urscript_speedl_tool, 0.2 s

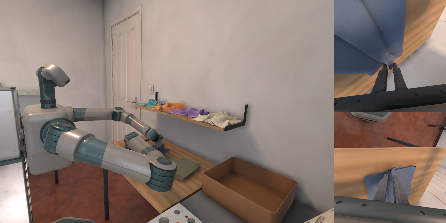R -206 525 991, -12 79 60, -52 -56 64, 17. L -19 519 1272, 29 59 75, -52 -56 64, 17. Base. Camera 564, 1 19 98, 100 -4 0

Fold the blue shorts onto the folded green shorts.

speedl(in_tool([-0.003, -0.002, -0.005, 0.28, -0.01, -0.09]), a=5) # right
rq_move(189) # right
speedl(in_tool([-0.005, 0.000, -0.006, 0.20, -0.01, -0.24]), a=5) # left
rq_move(188) # left
set_base([0.000, 0.000, 0.00])
